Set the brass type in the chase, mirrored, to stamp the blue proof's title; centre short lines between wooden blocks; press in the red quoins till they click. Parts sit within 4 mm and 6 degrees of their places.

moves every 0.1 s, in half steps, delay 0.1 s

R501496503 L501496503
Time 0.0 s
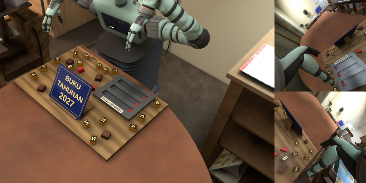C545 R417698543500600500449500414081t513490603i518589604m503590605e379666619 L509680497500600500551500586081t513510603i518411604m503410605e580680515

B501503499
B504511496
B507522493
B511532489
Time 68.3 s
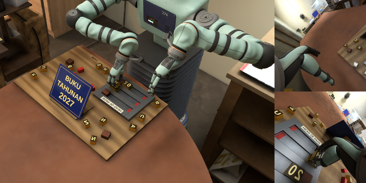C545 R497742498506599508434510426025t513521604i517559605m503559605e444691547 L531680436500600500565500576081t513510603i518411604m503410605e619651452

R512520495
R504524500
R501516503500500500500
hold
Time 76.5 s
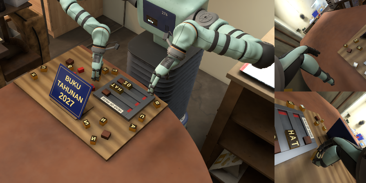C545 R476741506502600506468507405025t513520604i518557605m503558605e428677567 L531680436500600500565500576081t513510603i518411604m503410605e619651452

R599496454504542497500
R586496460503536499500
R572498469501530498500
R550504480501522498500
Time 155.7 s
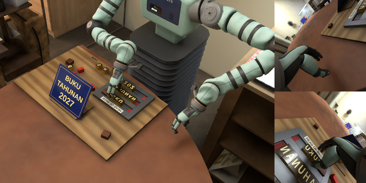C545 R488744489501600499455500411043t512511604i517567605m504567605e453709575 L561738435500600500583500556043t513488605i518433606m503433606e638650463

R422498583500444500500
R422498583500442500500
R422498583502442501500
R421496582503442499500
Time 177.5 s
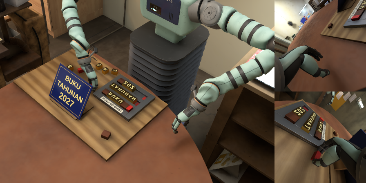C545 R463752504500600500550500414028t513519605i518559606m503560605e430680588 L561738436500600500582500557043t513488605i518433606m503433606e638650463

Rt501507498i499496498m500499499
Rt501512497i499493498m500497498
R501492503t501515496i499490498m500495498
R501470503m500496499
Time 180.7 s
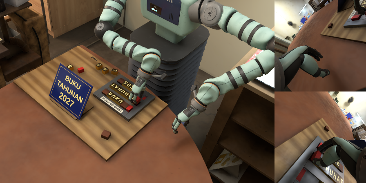C545 R518746479505599509434510426025t512521604i517558605m503559605e475699543 L561738435500600500582500557043t513488605i518433606m503433606e638650463

R501506503
R499504502
R497502501499500502500
R500500504492500507500
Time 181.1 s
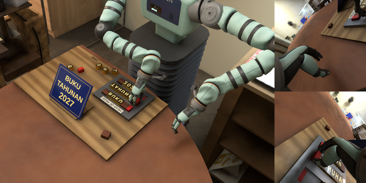C545 R518748479505600508434509426025t512521604i517558605m503559605e475700544 L561738435500600500583500557043t513488605i518433606m503433606e638650463

R505502507484500512500
R503504506488500509500
R502506505495500504500
hold
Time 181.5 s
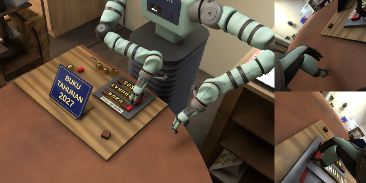C545 R518749480498600501434499425025t512521604i517558605m503559605e476701545 L561738435500600500583500557043t513488605i518433606m503433606e638650463

hold
hold
R499498502t500507499i500495499m500498500
Rt500501500i500499500m500499500
Rt500499500i500501500m500501500
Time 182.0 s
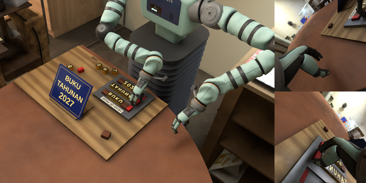C545 R518750480498600501434499425026t512520605i517558605m503559605e476701545 L561738435500600500583500557043t513488605i518433606m503433606e638650463

Rt500499500i500502500m500502500
Rt500498500i500502500m500503500
R501494503t500498500i500503500m500503500
R501490503t500496500i500504500m500503500
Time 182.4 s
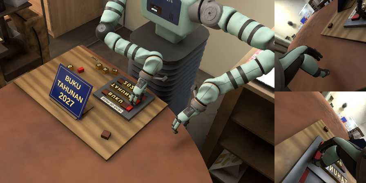C545 R518750480498600501434499425031t512518605i517561606m503562605e476701545 L561738435500600500583500557043t513488605i518433606m503433606e638650463

R501484503m500501500
R498476504m500501500
R497470505500498500500
R494476515500488500500e477488501
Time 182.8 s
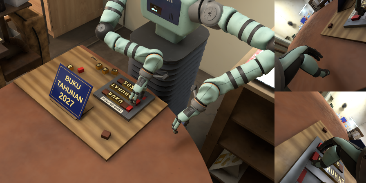C545 R518745480498600501434499425037t512515605i518564606m503564605e475701544 L561738435500600500583500557043t513488605i518433606m503433606e638650463

R488488525500476500500e455484512
R479494543500458500500e429480529
R471496562500440500500e404470545
R463498576500428500500e391456561
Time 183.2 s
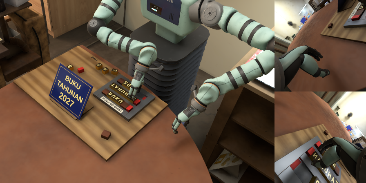C545 R513744491498600499467499406037t512515605i518564606m503564605e460696551 L561738435500600500583500556043t513488605i518433606m503433606e638650463

R459498583501420498500e389444573
R457496586501416498500e397432580
R457498586503414499500e413422580
R458498584503414499500e429410571
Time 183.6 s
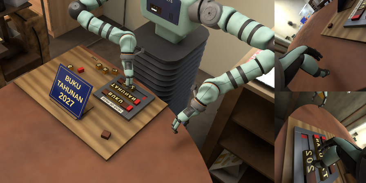C545 R504744507498600499522500403037t512515605i518564606m503564605e438682568 L561737436500600500583500557043t513488605i518433606m503433606e638650463

R458498584503414499500e445394554
R459498587504414497500e464376524
R461498583502416496500e489356483
R464500569501428498500
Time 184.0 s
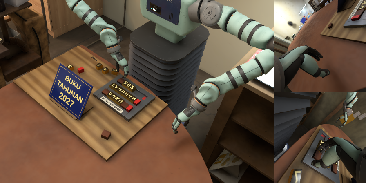C545 R496744526500600499577500436037t512515605i518564606m503564605e430657574 L561738436500600500582500557043t513488605i518433606m503433606e638651463

R467504555501442498500
R473516540502458501500
R483524527504474502500
R491516516504486502500
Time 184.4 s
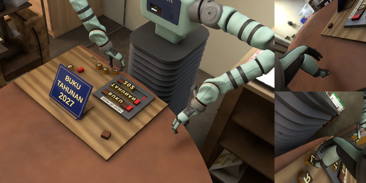C545 R490748535500600500594499465037t512515605i518564606m503564605e437641560 L561738435500600500583500557043t513488605i518433606m503433606e638650463

R496504507
hold
hold
hold
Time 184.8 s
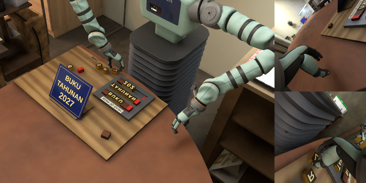C545 R490749535500600500594500467037t512515605i518564606m503564605e438641559 L561737436500600500583500556043t513488605i518433606m503433606e638650463

hold
hold
R500500500
hold
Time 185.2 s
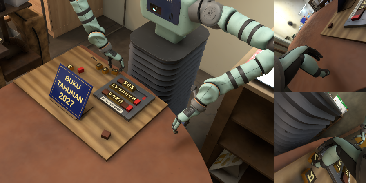C545 R490749535500600500594500467037t512515605i518564606m503564605e438641558 L561738435500600500582500557043t513488605i518433606m503433606e638650463

R501498503
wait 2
R501500503498502499500
R501504503
R499512502
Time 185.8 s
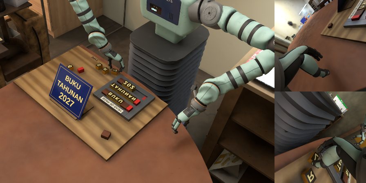C545 R490749535500600500594500466037t512515605i518564606m503564605e437642559 L561738435500600500583500557043t513488605i518433606m503433606e638650463

R499518502
R501512503
hold
R501498503
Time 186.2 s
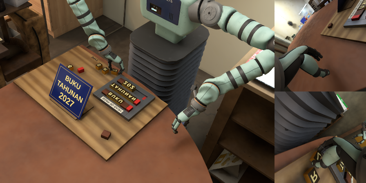C545 R490752535500600500594500466037t512515605i518564606m503564605e437645559 L561738435500600500583500557043t513488605i518433606m503433606e638650463

hold
Rt501504500i500496500m500497500
Rt501506500i500494500m500495500
R498500504
R498500504500498500500t500500499i500494500m500495500
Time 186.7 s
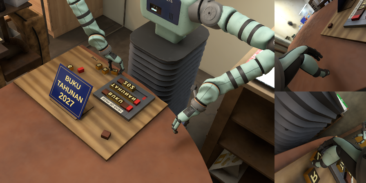C545 R490752535500600500594500466030t513518605i517560606m503561605e437645559 L561738435500600500582500557043t513488605i518433606m503433606e638650463

Rt500498500i500499500m500495500
R501498503t500502500i500498500m501500500
Rt501509499i500497499m500501500
Rt501515497i500493498m500500499
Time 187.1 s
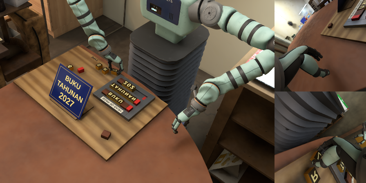C545 R490753535500600500594500467028t513517605i518558606m503558605e437645559 L561738435500600500582500557043t513488605i518433606m503433606e638650463

R501492503t501516496i500491497m500496498
R501470503t501513497
R502450501500502500500t501513497i500490498m500495499
R506446494500512500500
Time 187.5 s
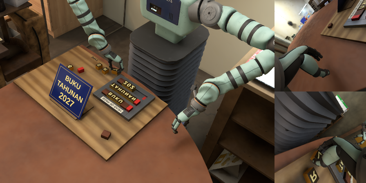C545 R490749535500600500594500467025t513520604i518558605m503558605e438639559 L561738435500600500583500557043t513488605i518433606m503433606e638650463

R512454486500524500500i499490498
R525474475502542501500
R533490465504558502500e448628595
R530496457503572504500e474642568
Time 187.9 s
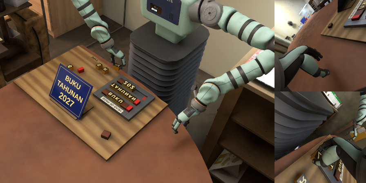C545 R494741530499600502583502445025t513520604i517558606m503558605e430651574 L561738435500600500583500557043t513488605i518433606m503433606e638650463

R532498449502582505500
R538496443501586503500
R542496441499586502500
R543496442502586501500
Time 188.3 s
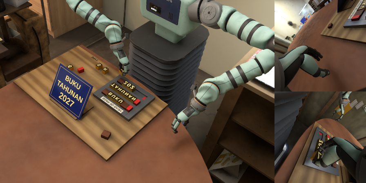C545 R502741519498600506537506407025t513520604i517558606m503558605e434676572 L561737436500600500582500557043t513488605i518433606m503433606e638650463

R544498444502586501500e570572418
R543498446502584501500e581560415
R542496448502582501500e587550420
R537496454501574498500e582536433
